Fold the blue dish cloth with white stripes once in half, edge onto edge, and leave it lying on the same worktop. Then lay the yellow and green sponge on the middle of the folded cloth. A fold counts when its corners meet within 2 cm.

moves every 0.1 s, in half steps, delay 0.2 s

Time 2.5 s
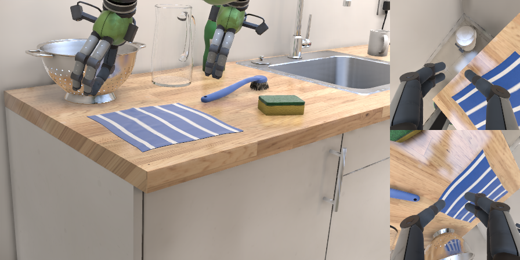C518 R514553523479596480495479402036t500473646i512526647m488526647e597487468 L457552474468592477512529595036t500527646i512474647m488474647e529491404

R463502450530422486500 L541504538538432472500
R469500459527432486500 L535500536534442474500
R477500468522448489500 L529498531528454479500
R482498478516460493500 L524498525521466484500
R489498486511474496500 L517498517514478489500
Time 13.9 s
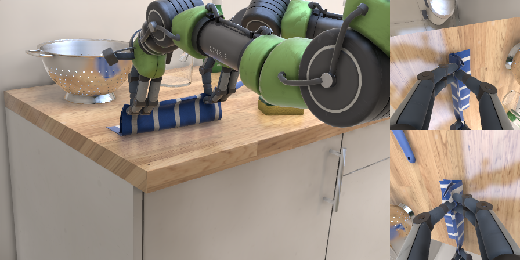C518 R513564506477592532555540427000t500493645i512504647m488504646e615519445 L477564479476592532461460583000t500508645i512497647m488496647e550522380

R529526464517500514500 L527526463518500512500
R521518474514500509500t500529482m500478487 L520518472512498510500t500471482i500523487
R514510483t500520488i500486491m500486492 L514510483t500480488i500514491m500515491
R509502489t500501497i500503498m500503498 L509502489t500498496i500497497m500498497
R508496493t500488500i500514500m500515500 L506496492t500512500i500485500m500486500
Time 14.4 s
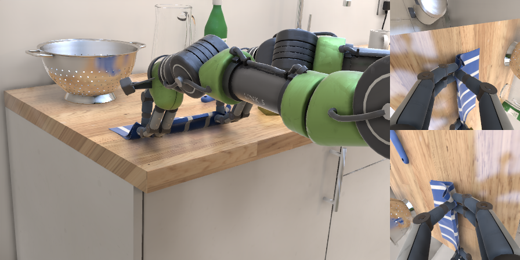C518 R519570498467584544551555433000t500493645i512504647m488504646e628524438 L483570471467583544466446577000t500508645i512497647m488496647e561526366

R508494493t500485501i500516500m500516500 L506492492t500515501i500483501m500484500
Rt500485502i500515501m500515501 Lt500515502i500484501m500485501
R504496495t500494501i500507500m500507501 Lt500507501i500493500m500493500
Ri500502500m500502500 Lt500501500i500498500m500498500
Rm500499500 Lt500499500
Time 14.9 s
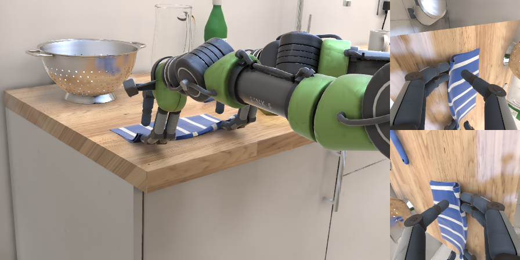C518 R520570497467583545550555434024t500479645i512520646m488520646e630524437 L484570470466583545466445576025t500521645i512480646m488480646e563526364

Rm500499500
Li500501500
hold
R503496500t500497500i500502500m500503500 Lt500505500i500495500m500495500
R505490497 L505490497t500508500i500492500m500493500
R508482493t500496500i500504500m500504500 L506482492
R509466489t500489500i500512500m500511500 L508466491
R509452489t500481500i500519500m500519500 L509452489
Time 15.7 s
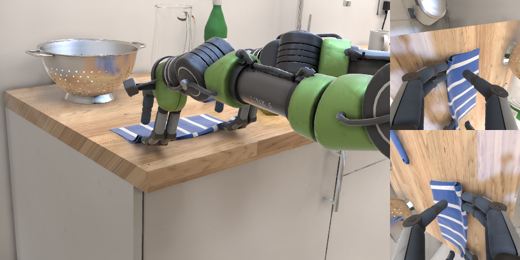C518 R520569496467583545550555434028t500476646i512522646m488522646e631524437 L484569470466583545466445576035t500526645i512475646m488475646e563526363

R509436489t500475500i500525500m500525500 L509436489
R509426492500500503500t500480500i500520500m500521500 L508428491
R507420495499500507500 L499438489502498501500
R504414498500502513500 L489452488
R503396505499504520500m500502500 L475464483505494504500
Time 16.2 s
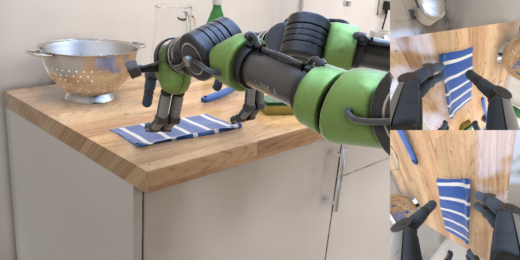C518 R522560495467583545550556434076t500452646i512546647m488546647e633525436 L485560468466583545466445576040t500529645i512472646m488473646e564526362

R507378513495508525500 L465464477505492504500
R517386537482516519500i500501500 L457462473506490505500
R528416564469522506500 L457460470506488505500
R539476588460524488500 L457460470508488506500
R546530605457522473500 L457460470507488508500
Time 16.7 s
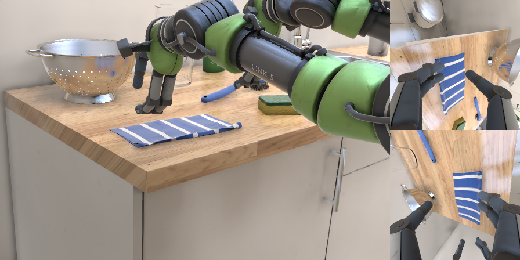C518 R522540496459580544541559430086t500448646i512551647m488552647e634525437 L481552465463581546464442573040t500529645i512472646m488473646e564526362

R560566610458520466500 L458460469505488507500
R571576612461520463500 L460460467505488507500
R584576609461520466500 L459458464505488507500
R592570603464518468500 L462460464505488507500
R589558590467516474500 L468464466505490507500
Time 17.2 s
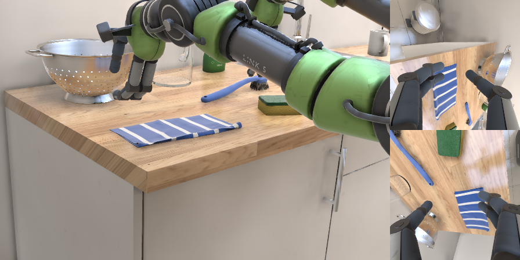C518 R532544516478594525535532412086t500448646i512551647m488552647e624522446 L471544459456577546461438568040t500529645i512472646m488473646e564526362

R582544574471514479500 L474470471506492505500
R566530556479510485500 L479476478505494504500
R551520539483508489500 L485482483503494503500
R531512522 L492488488
hold
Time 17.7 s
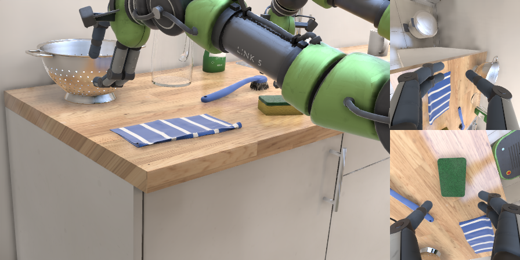C518 R548556533497600504528505404087t500448646i512551647m488552647e620518458 L465538453450574545459434563040t500529645i512472646m488473646e564526361

hold
R503500500500500500500
hold
hold
R506512499500502500500t500501500i500499500m500499500
R510528500500506500500t500504500i500496500m500497500
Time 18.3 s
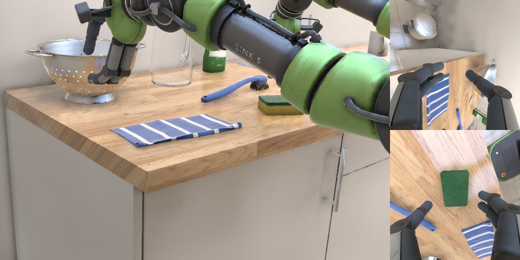C518 R552557536499600500527500404087t500448646i512551647m488552647e619517460 L464536452449574545458433562040t500529645i512472646m488473646e564526361

R514550499500508500500t500501500i500499500m500499500
R516564500500508500500t500504500i500496500m500497500
R513564500500506500500t500501500i500499500
R507554501t500503500i500497500
R503538500t500503500i500497500m500497500
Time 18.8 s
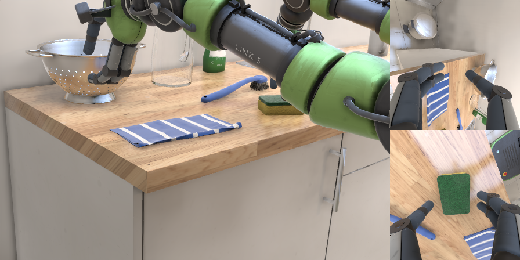C518 R554565536500600500523500403081t500451646i512548647m488549647e621518459 L464536452449574545458433562040t500529645i512472646m488473646e564526361

R503526500t500502500i500498500m500499500
Rt500505500i500496500m500495500
Rt500501500i500499500m500499500
Rt500504500i500496500m500496500
Rm500497500
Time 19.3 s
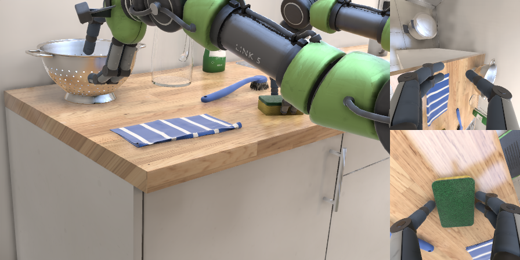C518 R555572536500600500522500402072t500455646i512544647m488545647e621518459 L464536452449574545458433562040t500529645i512472646m488473646e564526361

Rt500511500i500489500m500489500
Rt500512500i500488500m500488500
Rt500511500i500489500m500488500
Rt500503499i500498499m500498499
Rt500507498i500495499m500495499
Rt500511498i500492499m500492499
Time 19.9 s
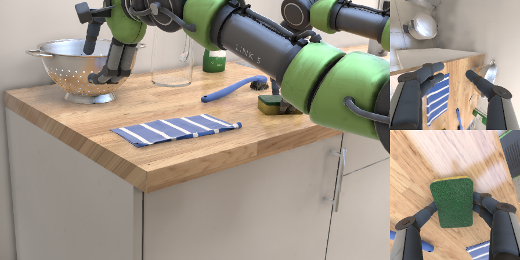C518 R555572536500600500522500402053t500464646i512535647m488535647e621518459 L464536452449574545458433562040t500529645i512472646m488473646e564526361

Rt500511498i500491499
R501496498
R501486498t500508499i500492499m500493499
R501470498t500508499m500493499
R501444498i500493499m500493499
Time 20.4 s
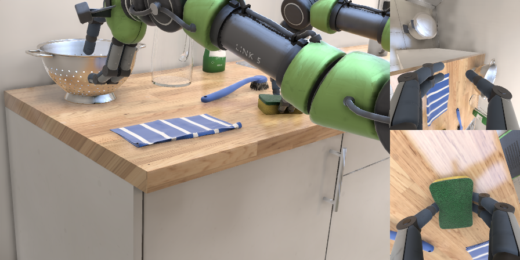C518 R555572536500600500522500402045t500469645i512532646m488532647e621518459 L464536452449574545458433562040t500529645i512472646m488473646e564526361

R501422498t500508499i500493499m500493499
R501412498t500507499
R501418498t500505499i500494499m500495499
R501442498t500504499i500495499
Rt500503500i500497500m500497500
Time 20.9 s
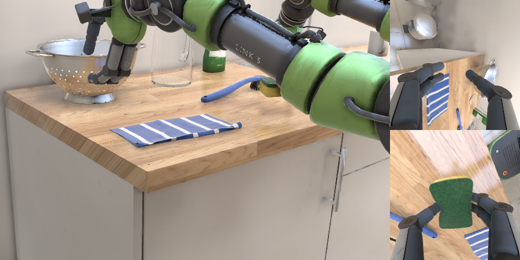C518 R555559536499600500522500402041t500472645i512530646m488530647e620517460 L464536452449574545458433562040t500529645i512472646m488473646e564526361

Rt500502500
Rt500502500i500498500m500498500
hold
Rt500503499
R489496488500498500500t500504499i500496499
R466490472500494500500t500506499i500495499m500495499
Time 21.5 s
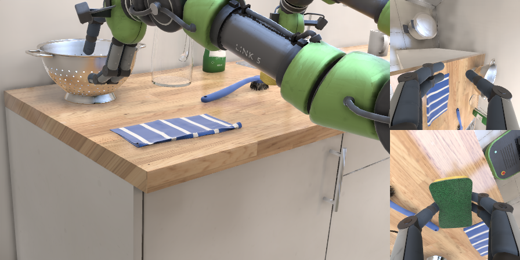C518 R555555536500600500522500402046t500469646i512531647m488532647e620517460 L464536452449574545458433562040t500529645i512472646m488473646e564526361

R435482450501488498500t500509499i500493499m500493499
R406474429501482498500t500510498
R386472412500478500500
R374472405500476500500t500506499i500495499m500495499
R372478401500474500500t500504499i500496499m500496499
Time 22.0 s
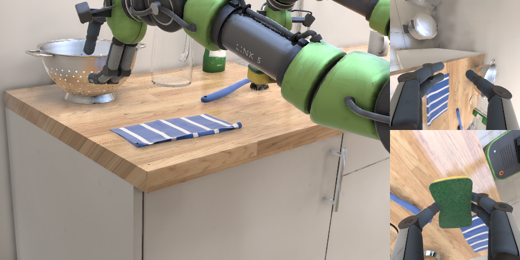C518 R544552529500600500528500404042t500471645i512530647m488530647e616516459 L464536452449574545458433562040t500529645i512472646m488473646e564526361

R369482401500474500500t500503499m500497499
R369492401499474502500t500502499i500497499
R370502403499474502500t500502500m500498500
R376522405499474502500t500504500m500497500
R383546410500476500500t500507499i500494499m500495499
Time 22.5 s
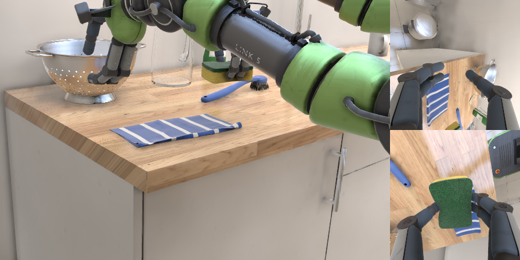C518 R518549509501600500544500410044t500469645i512531647m488531647e603511456 L463536452449574545458433562040t500529645i512472646m488473646e564526361

R401568422500480500500t500510498i500493499m500492498
R429582442499486502500
R458582463500490503500t500507499i500494499m500494499
R480574481t500505499i500496499m500496499
R492558491t500503500m500497500
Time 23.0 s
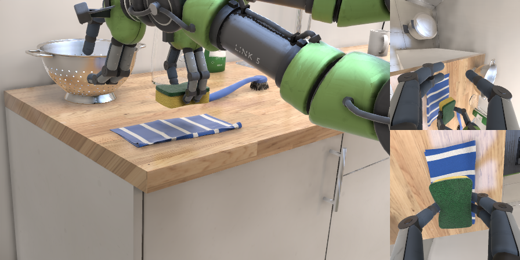C518 R497560494501600500557499418041t500471645i512530647m488530646e590503452 L463537451449574545458433562040t500529645i512472646m488473646e564526361

R498542496i500497500m500498500
R501528498t500502500i500497500
Rt500500499i500499500m500499500
Rt500498500i500501500m500501500
Rt500498500i500502500m500501500
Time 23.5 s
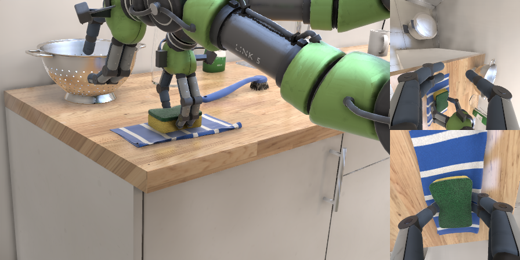C518 R495570492500600500558500419045t500469646i512531647m488531647e587500452 L463536452449574545458433562040t500529645i512472646m488473646e564526361

Ri500501499m500501499
Rt500501499
Rt500493499i500508499m500508499
Rt500482499i500518499m500518499
R503496500t500479499i500522499m500522499
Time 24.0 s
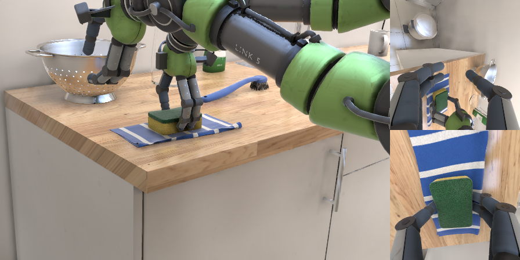C518 R495571492500600500558500419055t500463646i512535647m488535647e587500452 L463536452449574545458433562040t500529645i512472646m488473646e564526361

Rt500486499i500513499m500513499
Rt500497500i500504500m500503500
R503498500i500498501
hold
Rt500502500
Ri500499500
hold
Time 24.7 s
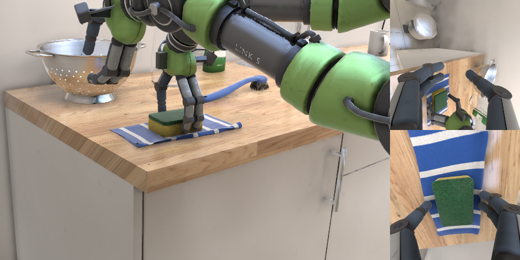C518 R495571492500600500558500419089t500446645i512553647m488553646e587500452 L463536452449574545458433562040t500529645i512472646m488473646e564526361

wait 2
R506482499
R507462498
R511428496499498502500
R517402495
R522382492
R529378490498500499500
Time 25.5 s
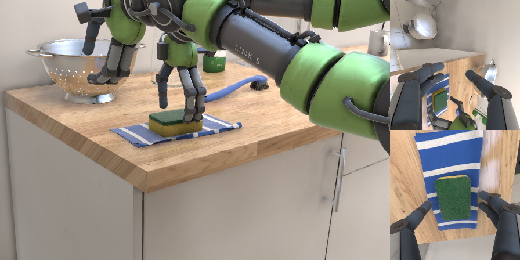C518 R496564492500600500558500419088t500447645i512552647m488553646e588501451 L463537452449574545458433562040t500529645i512472646m488473646e564526361

R530390488
R530408488
R526432490
R522448492
R514468496
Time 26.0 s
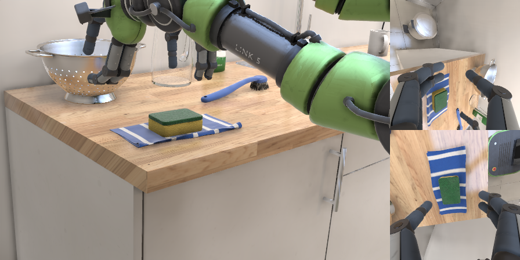C518 R501543490500600500559500419088t500447645i512552647m488553646e592505450 L463536452449574545458433562040t500529645i512472646m488473646e564526361

hold
hold
R503496500
hold
hold
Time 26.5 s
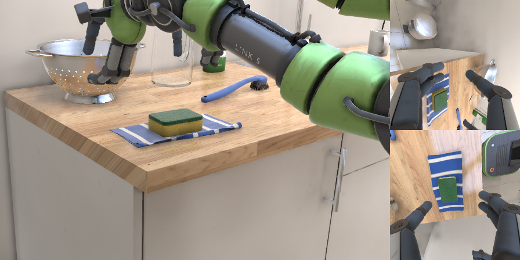C518 R502538489500600499559499419088t500447645i512552647m488553646e592505450 L463536452449574545458433562040t500529645i512472646m488473646e564526361

L503498500
hold
hold
hold
hold
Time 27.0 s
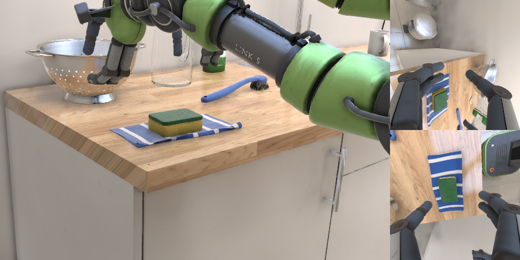C518 R502538489500600499559499419088t500447645i512552647m488553646e592505450 L463536452449574545458433562040t500529645i512472646m488473646e564526361

hold
hold
hold
hold
hold
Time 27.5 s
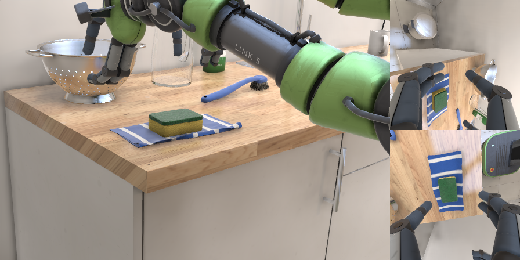C518 R502538489500600499559499419088t500447645i512552647m488553646e592505450 L463536452449574545458433562040t500529645i512472646m488473646e564526361

done
